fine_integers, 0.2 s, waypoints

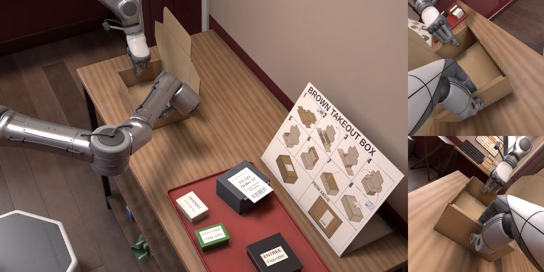R 673 -145 55, 2 21 -98, 4 98 21, 0, tips 18 44 131, 18 62 134, 7 49 68, -12 46 60. L 674 106 59, 0 13 -99, -1 99 13, 0, tips 17 -40 133, 18 -58 132, 7 -49 68, -11 -47 61. Base. Camera 163 -1462 1333, 32 64 -70, 89 -45 -1
67299,-14537,5513,624,31024,3342,0,1777,4408,13095,1830,6226,13433,704,4910,6760,-1160,4644,6004,67381,10606,5926,-146,31344,2076,0,1691,-4008,13315,1807,-5841,13201,713,-4862,6768,-1065,-4691,6057,0,0,0

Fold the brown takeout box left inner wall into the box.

67030,-14551,3304,555,31229,3335,8,2073,7503,11425,2409,2752,11493,706,4876,6843,-1162,4647,5996,67658,10608,5564,-136,31390,1769,0,2196,-7682,11402,2398,-3057,11613,707,-4814,6858,-1068,-4601,6094,11,-13,-6
